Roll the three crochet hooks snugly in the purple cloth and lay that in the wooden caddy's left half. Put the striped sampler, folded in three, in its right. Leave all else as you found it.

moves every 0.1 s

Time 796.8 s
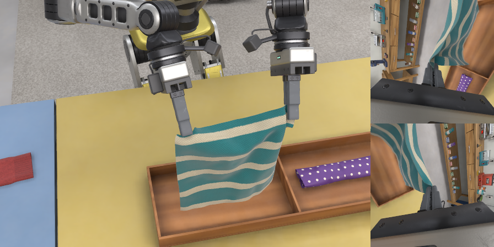C549 R500664383524570433513429430002e434647463 L551664393503570429487571570002e563648499

hold
hold
hold
hold
hold
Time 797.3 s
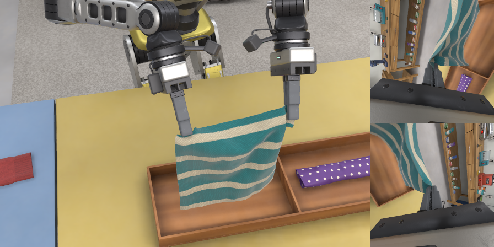C549 R500664383524570433513429430002e434647463 L551664393503570429487571570002e563648499

hold
hold
R498507500e496499502 L501509500500498498500
R495515499 L502517500500496496500
R494518498 L502520500501495495500
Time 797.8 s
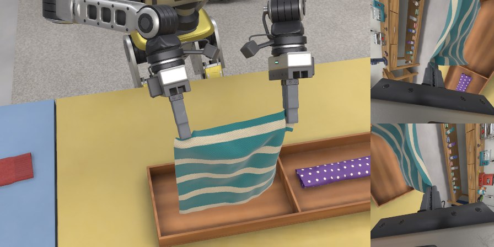C549 R500667383524570433514429430002e432647464 L551668393507570429487571569002e564648500

R494518498 L502519500501495496500
R495517499 L501519501501496496500
R495515499 L502517501501496496500
R497509500 L501511500500497497500
R498504500 L500505500
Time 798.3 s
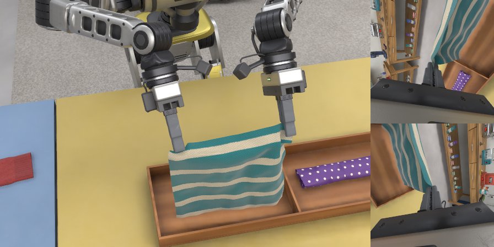C549 R497675383524570433513429430002e428650463 L552677393518571431487571569002e564649499

hold
hold
hold
hold
hold
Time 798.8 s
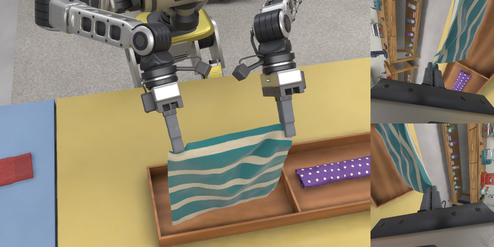C549 R497675383524570433513429430002e428651463 L552677394518570431487571569002e564649499

hold
hold
hold
hold
hold
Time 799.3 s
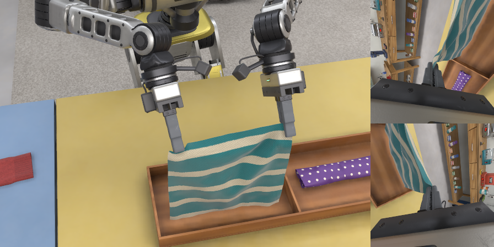C549 R497675383524570433513429430002e428651463 L552677394518570431487571569002e564649499

hold
hold
hold
hold
hold
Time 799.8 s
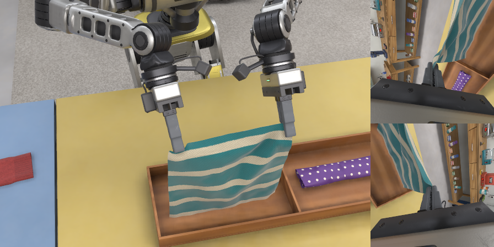C549 R497675383524570433513429430002e428650463 L552677394518570431487571569002e564649499

hold
hold
hold
hold
hold
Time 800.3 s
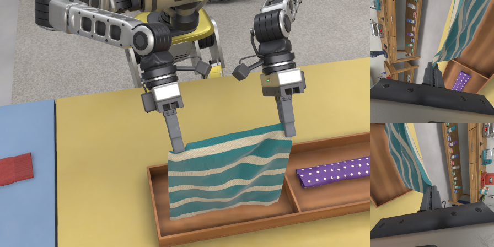C549 R497675383524570433513429430002e428650463 L552677394518570431487571569002e564649499

hold
hold
hold
hold
hold
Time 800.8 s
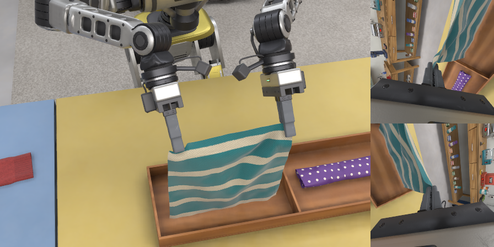C549 R497675383524570433513429430002e428651463 L552677394518570431487571569002e564649499

hold
hold
hold
hold
hold
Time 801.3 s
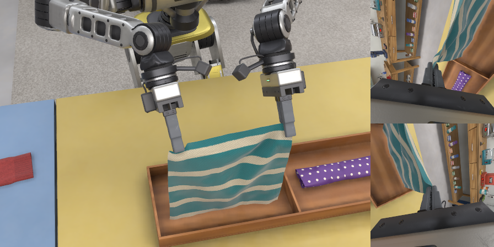C549 R497675383524570433513429430002e428651463 L552677394518570431487571569002e564649499

R499511506503500501500 L499511505503500500500
R498521513506500501500 L498521511505500501500
R496524518508500502500 L497524516507500501500e508495504
R495522522509500502500 L496521520509500502500
R495521523510500502500 L495520522510500502500
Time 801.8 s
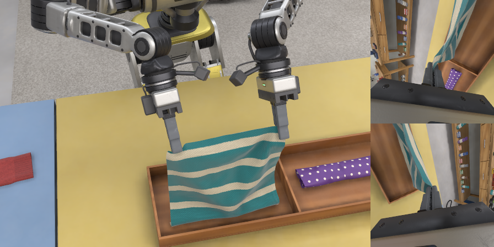C549 R495685390522578441515438423002e425652463 L551687400517578439485563576002e568648501

R495522522511500502500 L496521522511500502500
R496522519511500502500 L496521521511500502500
R497522515510500502500 L496521518509500502500
R499522504504500501500 L499522508505500501500
R502522493498500500500 L501522497501500500500
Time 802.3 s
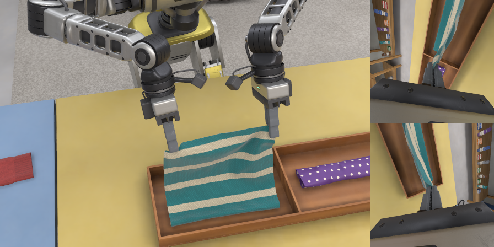C549 R494697399519587455517452414002e423656462 L549698410514587452484550585002e572648501

R503522485496500499500e503506496 L502522488498500500500
R503522482495500499500 L503520483496500499500
R504521481495500499500 L504520482496500499500
R504521480495500499500 L503521481495500499500
R504521480495500499500 L504521481495500499500
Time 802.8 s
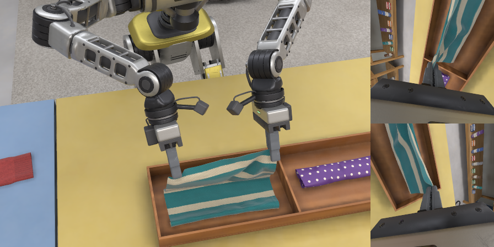C549 R495709389521582447516444419002e425660459 L551710401515583447484555582002e569657497

R504521481495500499500 L504521481495500499500
R503521483495500499500 L503521482495500499500
R502521487496500499500 L503520484496500499500
R501521498501500500500 L501520491499500500500
R499521508506500501500 L500521500502500501500
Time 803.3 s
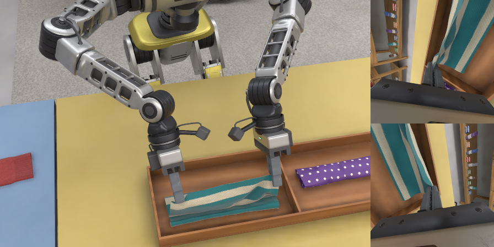C549 R497721382522579443515440422002e428666456 L552722393517580442485560578002e566667492

R497522516509500502500 L498521510507500501500
R495522521511500502500 L497521518511500502500
R495522523511500502500 L496521522512500503500
R495521524511500502500 L496521523512500502500
R495520522511500502500e499501500 L496520522512500502500
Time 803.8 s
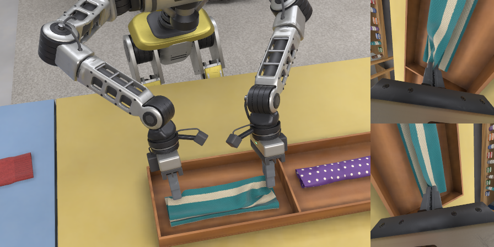C549 R495733393519589459517456412002e427670456 L551733402514589457483545588002e567671492

R496518519510500502500e500501500 L496518520511500502500
R498511513506500502500 L497512513507500502500
R499505507503500501500 L498505506503500501500
R499502502 L499502503502500500500
R500501500 L500502501
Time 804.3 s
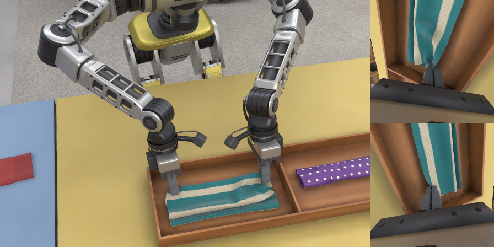C549 R493739399517594469518466408002e427670456 L550738408512594467482535592002e568672492

hold
hold
hold
R500481500 L499482502
R500461501 L499464504
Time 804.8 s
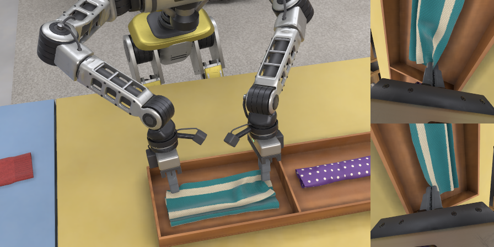C549 R494733399517593469518466408002e426669456 L549733408512594468482534592002e568671492

R500453502 L500455505
R500456502 L499457506e501474508
R499458503 L499458506
R499458506 L499459508
R498459508 L498461509
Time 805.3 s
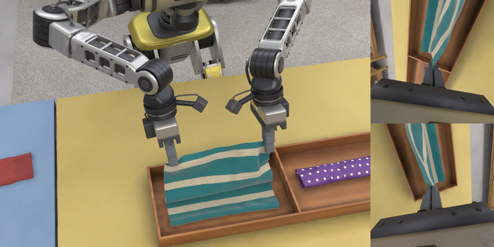C549 R493709401517593469518466408002e425660460 L549710412512594467482534592002e569657496

R498461509 L498463510
R498465510e499483508 L498466511
R498468511 L498470511
R498474511 L498476511
R498482509 L498483509
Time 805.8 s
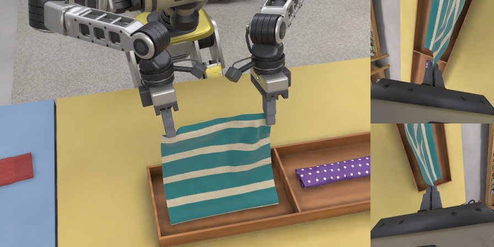C549 R492691407517593468518466408002e424652463 L548694418512594467482534592002e570648501

R499490506 L499490506
R500496503 L500495503
R500499501
hold
hold
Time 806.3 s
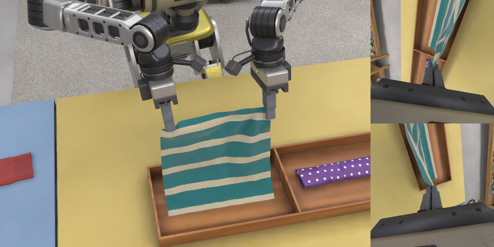C549 R492689408517593469518466408002e423651464 L547691419512594468482534592002e571646502

R500500499
hold
hold
hold
hold
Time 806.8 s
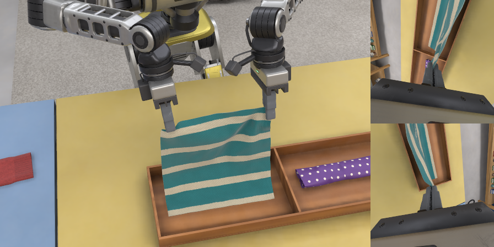C549 R492689408517593469518466408002e423651464 L547692419512594468482534592002e571646502

hold
hold
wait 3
R500501499 L500502499
R501509494498500500500 L501509494498500500500
R502518487495500499500 L502517487496500499500
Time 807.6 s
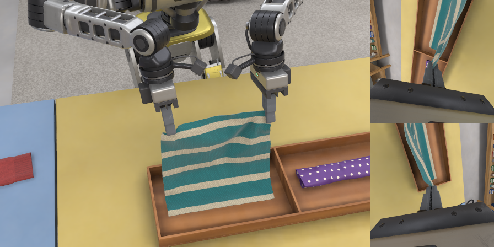C549 R492692406517593466518464409002e423652464 L548694417512593466482536592002e571647502

R503522483494500499500 L503520484495500499500
R503522483495500499500 L503520484494500499500
R504520483495500499500 L504519484494500499500
R504520483495500499500 L503520483495500499500
R504520483495500499500 L503519483495500499500
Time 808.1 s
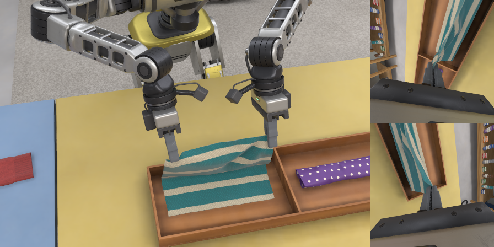C549 R494704397518589458517455413002e424657461 L549706408514589457483545588002e571653498

R503520482494500499500 L503519483495500499500
R503520482494500499500 L503519483495500499500
R503520482495500498500 L503519483495500499500
R504520483495500498500 L504519484495500499500
R503520484495500499500e506506496 L503519484494500499500
